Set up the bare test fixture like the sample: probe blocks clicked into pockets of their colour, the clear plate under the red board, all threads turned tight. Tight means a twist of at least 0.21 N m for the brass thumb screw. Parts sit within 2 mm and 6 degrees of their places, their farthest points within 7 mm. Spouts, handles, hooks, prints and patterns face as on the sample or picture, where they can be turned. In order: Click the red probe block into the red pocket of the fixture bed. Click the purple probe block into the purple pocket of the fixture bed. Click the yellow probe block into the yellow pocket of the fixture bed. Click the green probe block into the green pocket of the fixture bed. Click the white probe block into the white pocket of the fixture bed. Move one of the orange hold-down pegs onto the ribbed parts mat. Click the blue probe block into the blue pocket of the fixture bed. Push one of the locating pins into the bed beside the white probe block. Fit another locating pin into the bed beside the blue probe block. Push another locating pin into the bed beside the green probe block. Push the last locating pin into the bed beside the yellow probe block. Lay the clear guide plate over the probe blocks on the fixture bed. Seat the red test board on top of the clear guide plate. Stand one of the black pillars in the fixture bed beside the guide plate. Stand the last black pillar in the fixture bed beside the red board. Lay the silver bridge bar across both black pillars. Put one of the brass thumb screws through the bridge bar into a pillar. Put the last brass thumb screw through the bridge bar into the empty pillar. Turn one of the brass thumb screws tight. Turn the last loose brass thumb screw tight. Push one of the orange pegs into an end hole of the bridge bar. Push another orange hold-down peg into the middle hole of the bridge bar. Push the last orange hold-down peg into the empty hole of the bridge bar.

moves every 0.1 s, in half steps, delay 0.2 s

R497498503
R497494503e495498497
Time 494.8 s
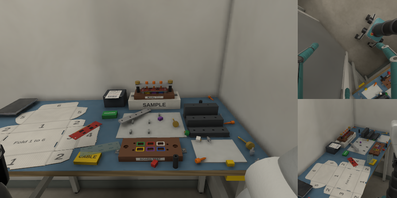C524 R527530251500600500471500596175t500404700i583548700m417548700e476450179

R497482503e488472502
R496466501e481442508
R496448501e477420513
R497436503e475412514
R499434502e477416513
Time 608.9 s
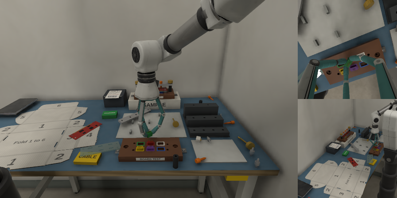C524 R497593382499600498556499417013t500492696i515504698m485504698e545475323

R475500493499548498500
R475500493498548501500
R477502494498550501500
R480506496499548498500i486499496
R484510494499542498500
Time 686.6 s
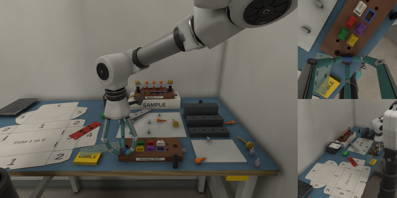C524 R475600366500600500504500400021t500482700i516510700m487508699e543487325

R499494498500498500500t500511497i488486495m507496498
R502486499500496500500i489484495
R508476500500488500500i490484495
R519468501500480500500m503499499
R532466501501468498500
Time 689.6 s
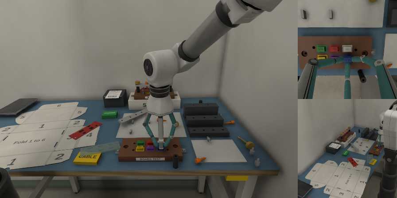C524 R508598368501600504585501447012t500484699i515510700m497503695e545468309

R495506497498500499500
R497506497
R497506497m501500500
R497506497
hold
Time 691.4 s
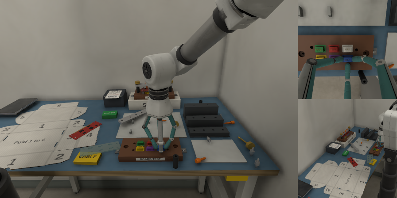C524 R508601368502600502585499447018t500482699i516511700m493505696e545471311

Rt500492501i504501500
R494492500t500492501m496502501
R494484500t500491501i501500500m496502501
R492474502t500501501i497498500m502499501
R492470502501500502500i496498500m503498500
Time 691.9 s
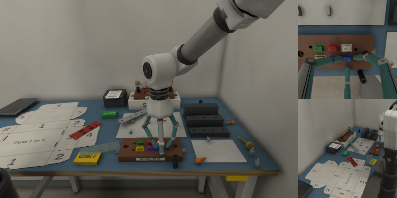C524 R509601368503600502585499447032t500479698i522513699m482510699e545471311

R495472506499500502500i496498500m504498500
R500482506t500505500i496498500m504498500
R500492508t500505500i496498500m504498500
R500498508499500502500t500505500i496498500m504498500
R500504506497500503500t500505500i496498500m504498500
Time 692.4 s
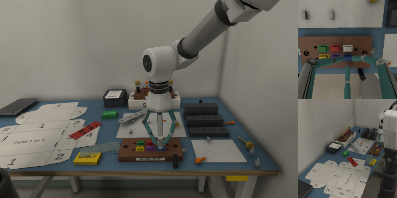C524 R508596369501600501585500447023t500482699i517509699m486508699e545469309

R499510504t500505500i496498500m504498500
R499518502t500505500i496498500m504498500
R498522501t500505500i496498500m504497500
R498522499t500500501i496498500m504497500
R498524494t500499500m504497500
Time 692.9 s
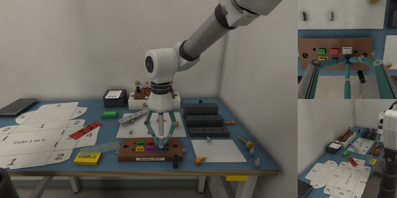C524 R508598371500600500585500447009t500490699i511507699m492505699e545470311

R499526496m500499499
hold
R499524498
R499518496t500497501i498498501
R499506496i501499501m497501500
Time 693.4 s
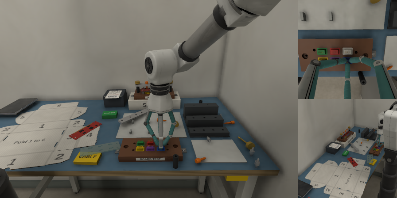C524 R508598371500600501585500447008t500491698i510507698m492505699e545471311

R499490496t500496502i501499502m496502501
R499476496t500489502i506502502m491505501
R497466497t500486501i510505501m492505500
R495466497t500492500i507504500m495503500
Rt500499500i502502500
Rt500503500i499500500
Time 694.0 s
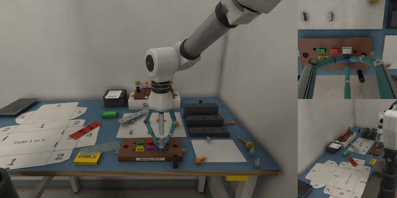C524 R509596370500600500585500447025t500480700i516508700m484509700e545469310

hold
hold
hold
R511496503500506500500t500504499i496498499m504498499
R530496510502512499500t500508498i491495497m509495497
R560494519502520499500t500501500i499499500m501499500
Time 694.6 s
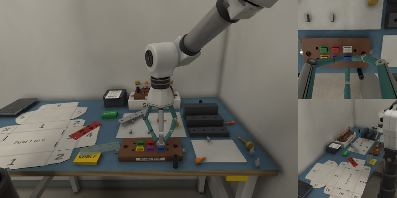C524 R508594370500600500585500447028t500480700i518510700m482510700e545468309

R587492526502528499500i502501501m498501501
R608492534502534499500
R622490538502536499500
R629492540502536499500
R631496540502536499500
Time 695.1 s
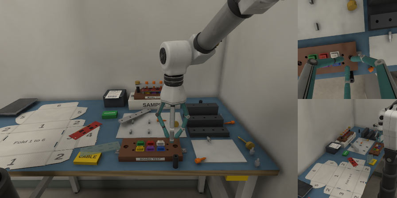C524 R521593374500600500576500435023t500482700i515509700m485509699e545466307

R624502538502536499500
R613506535502534499500
R590508529502530499500
R567508522504522499500
R537504512501514498500
